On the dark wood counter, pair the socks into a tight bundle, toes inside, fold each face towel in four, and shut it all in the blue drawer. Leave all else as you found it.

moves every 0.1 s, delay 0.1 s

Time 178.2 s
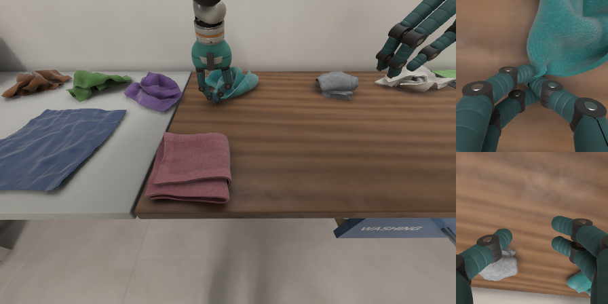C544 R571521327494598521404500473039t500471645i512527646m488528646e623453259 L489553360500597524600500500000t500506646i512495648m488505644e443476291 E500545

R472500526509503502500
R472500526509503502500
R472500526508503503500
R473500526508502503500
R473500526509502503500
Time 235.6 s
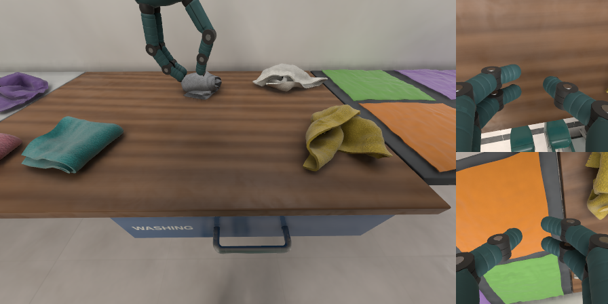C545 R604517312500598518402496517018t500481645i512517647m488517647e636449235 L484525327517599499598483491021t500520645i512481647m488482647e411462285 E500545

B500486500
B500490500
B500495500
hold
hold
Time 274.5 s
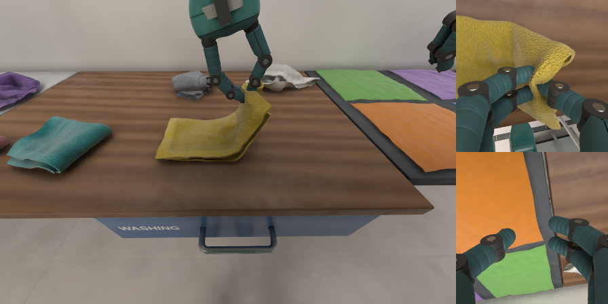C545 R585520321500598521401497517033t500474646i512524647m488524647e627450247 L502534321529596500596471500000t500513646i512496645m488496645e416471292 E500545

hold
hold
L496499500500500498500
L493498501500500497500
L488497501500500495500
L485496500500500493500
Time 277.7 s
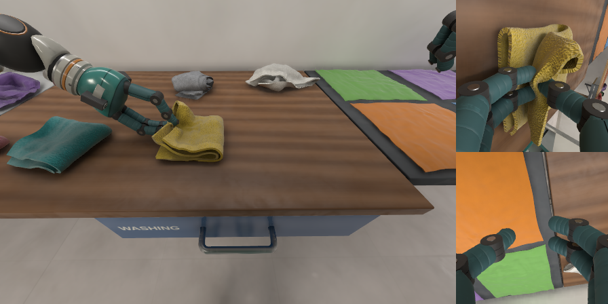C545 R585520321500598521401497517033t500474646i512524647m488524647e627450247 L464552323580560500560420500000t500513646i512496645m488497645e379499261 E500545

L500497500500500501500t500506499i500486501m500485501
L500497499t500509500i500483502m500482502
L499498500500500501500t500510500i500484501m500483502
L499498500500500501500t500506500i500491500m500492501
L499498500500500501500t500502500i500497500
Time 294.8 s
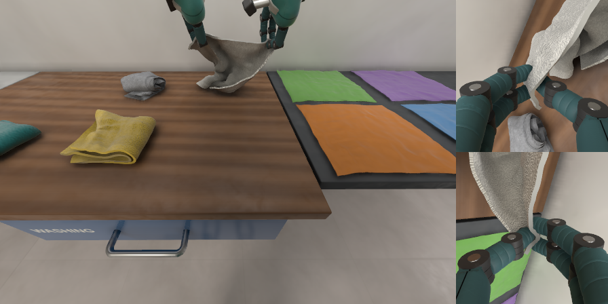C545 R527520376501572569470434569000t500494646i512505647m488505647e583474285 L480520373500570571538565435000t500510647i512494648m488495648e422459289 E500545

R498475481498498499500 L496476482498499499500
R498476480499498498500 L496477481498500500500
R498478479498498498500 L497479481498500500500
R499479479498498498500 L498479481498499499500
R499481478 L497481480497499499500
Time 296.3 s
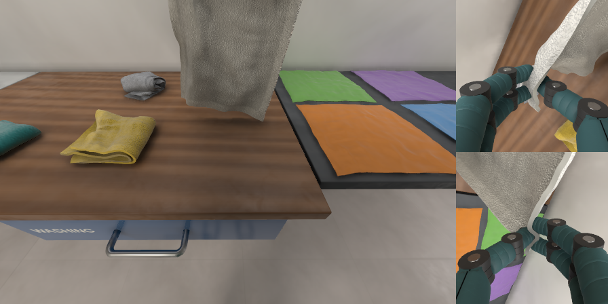C545 R525490337500577564460442571000t500494646i512505647m488505647e596456281 L476489337500577564541558430000t500510647i512494648m488495648e405437279 E500545

R500492476499499499500 L499491477
R500494480 L499494481499500500500
R500495484499500499500 L499495484
R500497488 L500496489499500499500
R500498492 L500497492
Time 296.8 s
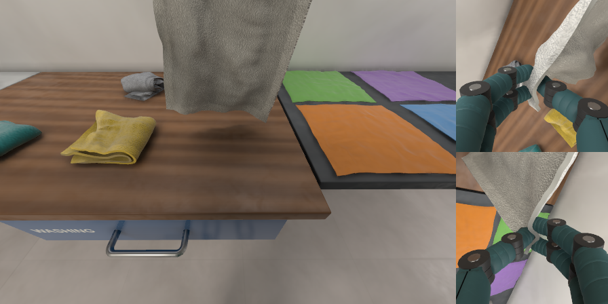C545 R525486325501578563458443571000t500494646i512505647m488505647e598453280 L476485325500578562542557429000t500510647i512494648m488495648e403433277 E500545

L500499496499500500500
hold
R501500500
hold
hold
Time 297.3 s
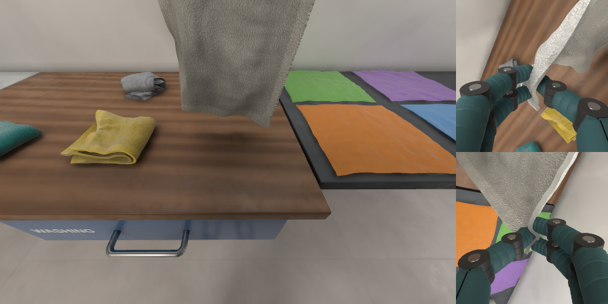C545 R525485323501578562458444571000t500494646i512505647m488505647e598452280 L476485323501579561542556428000t500510647i512494648m488495648e402432276 E500545

hold
hold
hold
hold
hold
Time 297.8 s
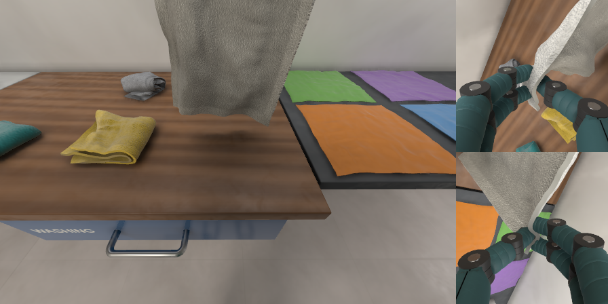C545 R525485323501578562458444571000t500494646i512505647m488505647e598452280 L476485323501579561542556428000t500510647i512494648m488495648e402432276 E500545

hold
hold
hold
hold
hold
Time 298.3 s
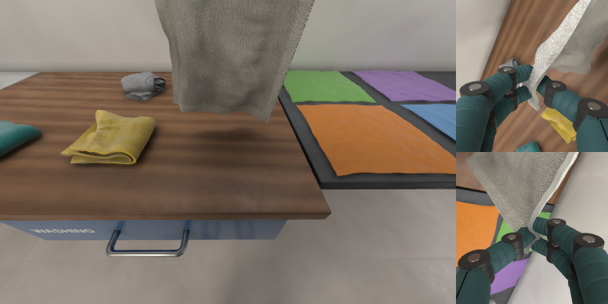C545 R525485323501578562458444571000t500494646i512505647m488505647e598452280 L476485323501579561542556428000t500510647i512494648m488495648e402432276 E500545

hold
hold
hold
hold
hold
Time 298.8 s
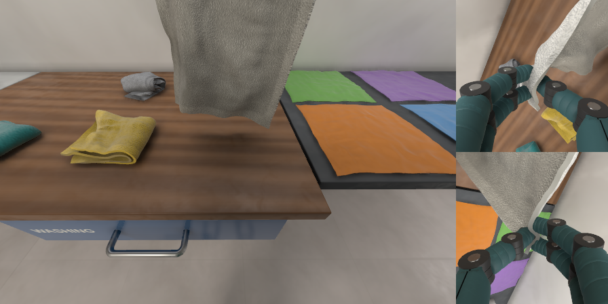C545 R525485323501578562458444571000t500494646i512505647m488505647e598452280 L476485323501579561542556428000t500510647i512494648m488495648e402432276 E500545

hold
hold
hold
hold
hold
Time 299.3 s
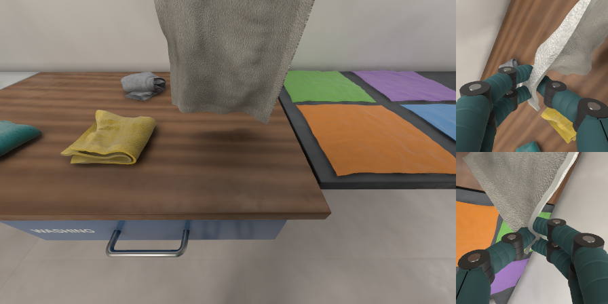C545 R525485323501578562458444571000t500494646i512505647m488505647e598452280 L476485323501579561542556428000t500510647i512494648m488495648e402432276 E500545

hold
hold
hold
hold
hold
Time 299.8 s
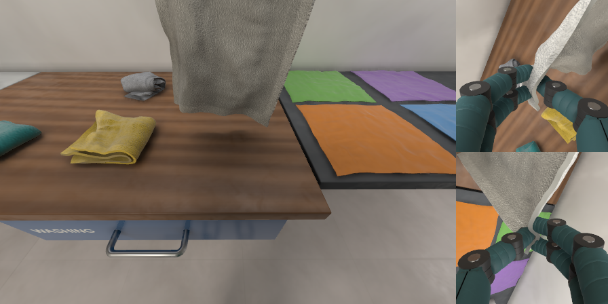C545 R525485323501578562458444571000t500494646i512505647m488505647e598452280 L476485323501579561542556428000t500510647i512494648m488495648e402432276 E500545

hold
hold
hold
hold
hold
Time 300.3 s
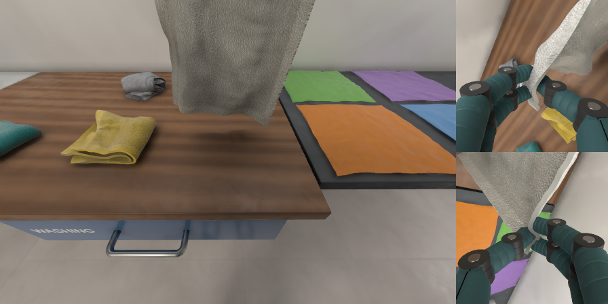C545 R525485323501578562458444571000t500494646i512505647m488505647e598452280 L476485323501579561542556428000t500510647i512494648m488495648e402432276 E500545

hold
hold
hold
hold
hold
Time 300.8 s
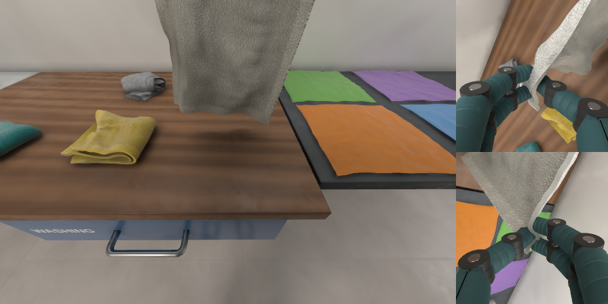C545 R525485323501578562458444571000t500494646i512505647m488505647e598452280 L476485323501579561542556428000t500510647i512494648m488495648e402432276 E500545

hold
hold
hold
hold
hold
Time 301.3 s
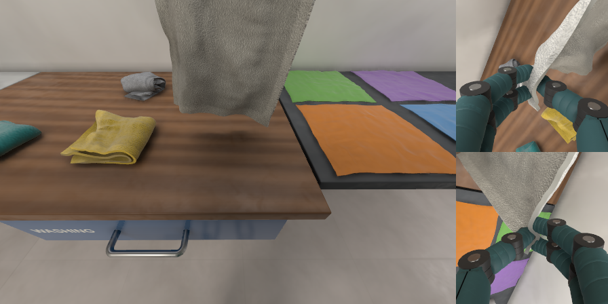C545 R525485323501578562458444571000t500494646i512505647m488505647e598452280 L476485323501579561542556428000t500510647i512494648m488495648e402432276 E500545

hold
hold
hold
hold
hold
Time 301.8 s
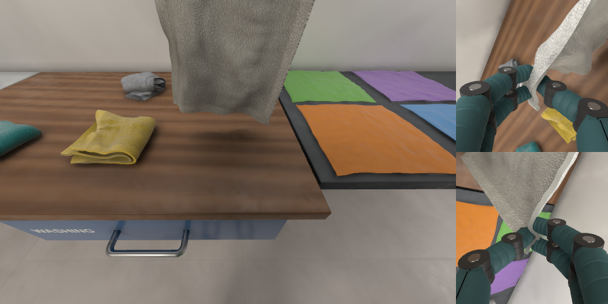C545 R525485323501578562458444571000t500494646i512505647m488505647e598452280 L476485323501579561542556428000t500510647i512494648m488495648e402432276 E500545

R499500496499500500500 L499500496
R498500492499501501500 L498500492499501501500
R497499486498501502500 L496500486499502502500
R496499481498502502500 L495500481498502502500
R495499477497503502500e496491501 L495500476498503502500
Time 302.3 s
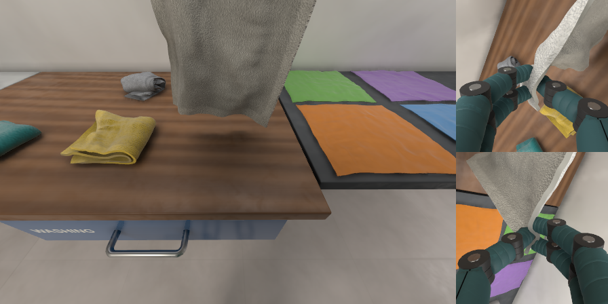C545 R524485318500580560460445573000t500494646i512505647m488505647e597452280 L475485319500580560539555427000t500510647i512494648m488495648e401431275 E500545

R494500473496503503500e496482500 L494500472497504503500
R493500470496504503500e496480500 L493500469496504503500
R494502469496505503500e494480500 L494502468496504504500
R494503468496505503500e492485501 L494504468497505504500
R495508469495505503500e492489501 L494509469496505503500
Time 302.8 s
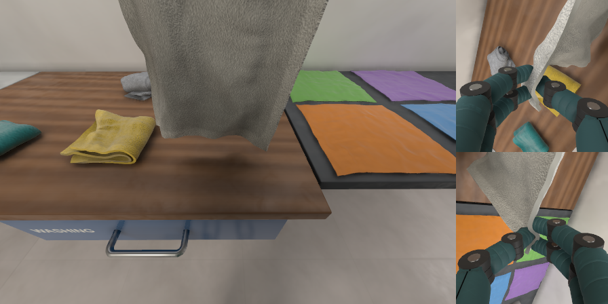C545 R520485302500583556469447579000t500494646i512505647m488505647e595444280 L472485302500583556531553421000t500510647i512495647m488495648e398428272 E500545

R496512478496505503500e495491501 L496512479495505503500
R498516490496505503500e498499501 L498516491495505504500
R501524500496505503500e502512502 L501525501496505504500
R503528508497505503500 L503528508497505503500
R504526514497503502500 L504525514497503501500
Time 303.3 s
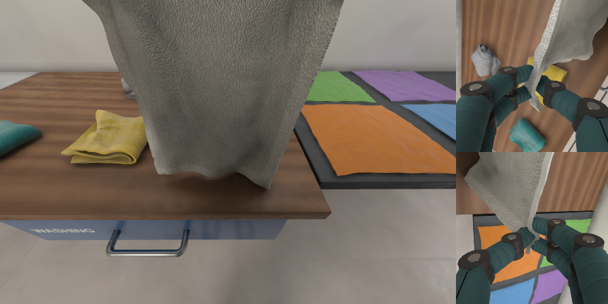C545 R519494295500587550480451585000t500494646i512505647m488505647e592443281 L471495296500587550520549415000t500509647i512495647m488495648e397431273 E500545

R505520519497501501500 L504519519497502500500
R506514524498500501500 L506515524498501500500
R507513528498500500500 L507514528498500500500
R506514529498500500500 L506513529498500500500
R504514527498500500500 L504514527e507507506
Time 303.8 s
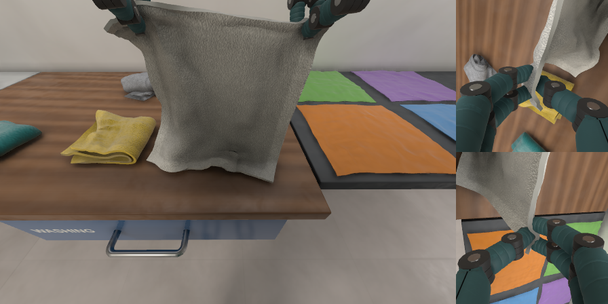C545 R522505309500589545482456588000t500494646i512505647m488505647e597452280 L474505309500589545517544412000t500509647i512495647m488495648e401440278 E500545

R504514526e502514501 L504514526499500500500
R503514526499500500500 L503513526499500500500
R503515526 L503514526499500500500
R503514526499500500500 L502514526499500500500
R502517525498500500500 L501517525498500500500
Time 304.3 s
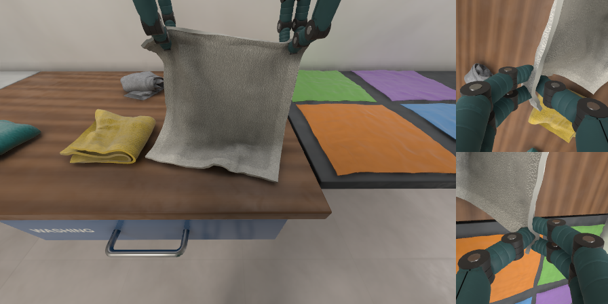C545 R524513323500591542482459589000t500494646i512505647m488505647e597458281 L476513324499590543517542411000t500509647i512495647m488495648e405445282 E500545

R501517524498500501500 L501517524498500499500
R501518524498500501500 L501518524498500499500
R501519524498500500500 L502518523498500500500
R501520523498500500500 L501520523497500500500
R501519522498500500500 L500519522497500500500
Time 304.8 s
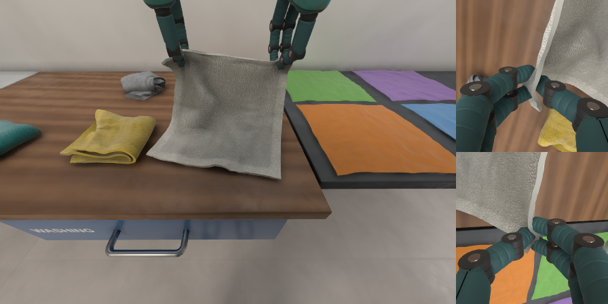C545 R525523336500593538483463591000t500494646i512505647m488505647e593464283 L477523337500592538517538409000t500509647i512495647m488496648e410452285 E500545

R500518519498500500500 L500519520498500500500
R500516517498500500500 L500516517499500500500
R500514514 L500513514499500500500
R500511511499500500500 L500511511498501500500
R500508508499500500500e495501501 L500509507
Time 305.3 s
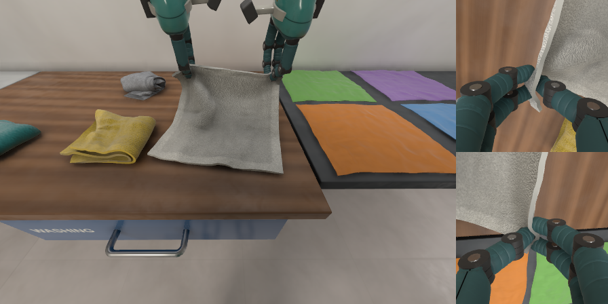C545 R525531344500594535483466592000t500494646i512505647m488505647e588468284 L477531345500594535517535408000t500509647i512495647m488496648e415457287 E500545

R500506505 L500505505
L500502503
hold
R500500500
hold
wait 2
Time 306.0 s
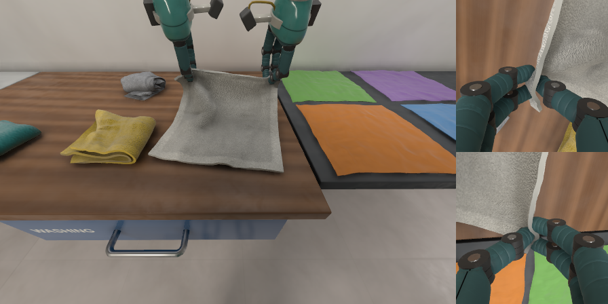C545 R525533346500594534482466593000t500494646i512505647m488505647e587469285 L477533347500594534517534407000t500509647i512495647m488496648e416459287 E500545

R500498497501500500500 L499498498501500500500
R499496493502501500500 L499496495502500500500
R498493487504502500500 L499493492504501500500
R497492482505502500500 L498492489505501500500
R497492477507503500500 L498492486507502500500
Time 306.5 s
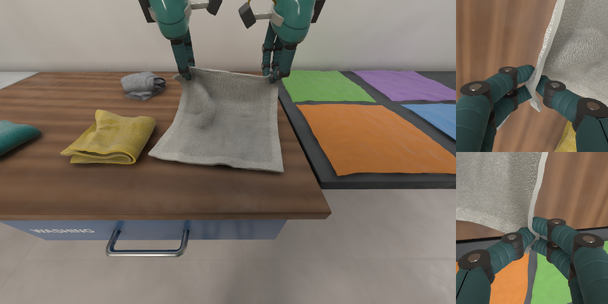C545 R524531342501592538484462591000t500494646i512505647m488505647e588469284 L476531344500592538516538409000t500509647i512495647m488496648e414458287 E500545

R497493474508504500500 L497493483508502500500
R496496472508503500500 L497496481508502500500
R496499472507503499500e504500498 L497499479507502501500
R496502471507503499500e501502500 L497502477506501501500
R496502471507503499500 L496503477506501500500
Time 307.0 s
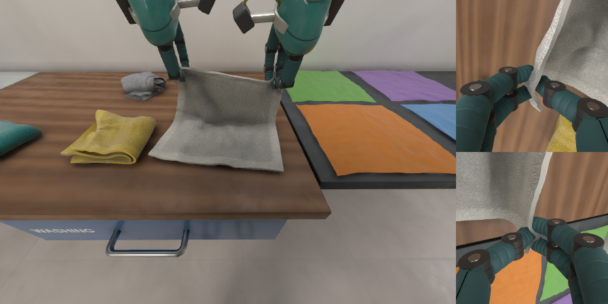C545 R522529327504585552489448585000t500494646i512505647m488505647e593469282 L475529333501586552512551415000t500509647i512495647m488495648e406455283 E500545

R496505471507502499500 L496505476506502501500
R496505472507502499500 L496504475506502501500
R497507472507502499500 L496507475506501501500
R497509474507502499500 L496510476506501500500
R497514476507502499500e487516502 L497514476507501500500e498513499
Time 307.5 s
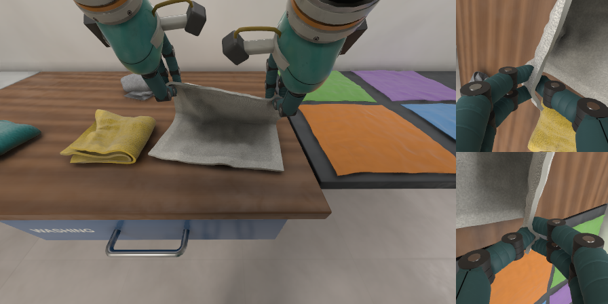C545 R520531313507578562492438578000t500494646i512505647m488505647e591474282 L473531321502580560510560420000t500509646i512495647m488495648e402458282 E500545

R496518477507502499500 L497517477507501500500
R497520478506502499500 L498520478506501500500
R497521479504501499500 L497521480505500500500
R498519483503501499500 L498520484504500500500
R498518487 L499518487
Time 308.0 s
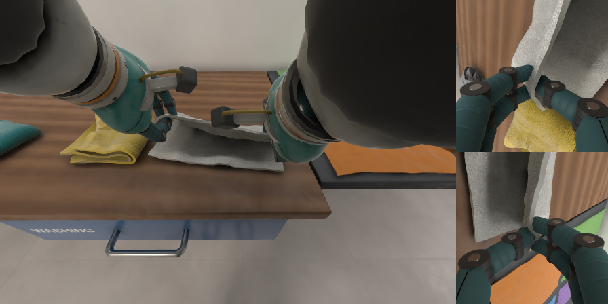C545 R519541301510571570493430571000t500494646i512505647m488505647e584485282 L471541309503573569509568427000t500509646i512495647m488495648e402468281 E500545

R499515491501500500500 L499516491
R499512494 L499514494
R499509496e498503499 L499511496e505502502
R500506498 L500508498e508496504
R500502500 L500503500e506495503
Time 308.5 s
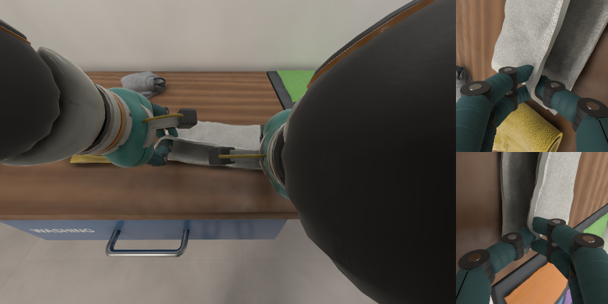C545 R518548297510570571493429570000t500494646i512505647m488505647e581491281 L471548305503572569508569428000t500509646i512495647m488495648e403474281 E500545

hold
hold
R500500500
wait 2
R501500499499500500500 L500499496500500502500
R501500497 L500499493499500503500
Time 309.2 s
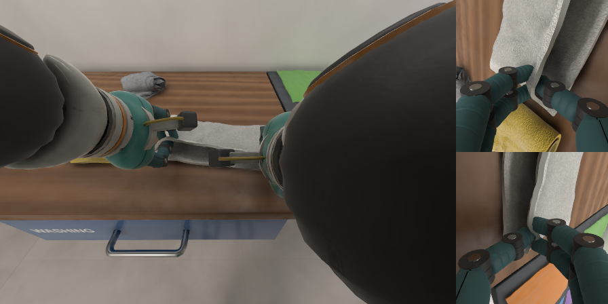C545 R518548297510570571493429570000t500494646i512505647m488505647e581491281 L471549305503572569509569428000t500509646i512495647m488495648e404473282 E500545

R501500497499500500500 L500499491498500502500
R500500497 L500499492498499501500
L500500495
L500500498499500501500
hold
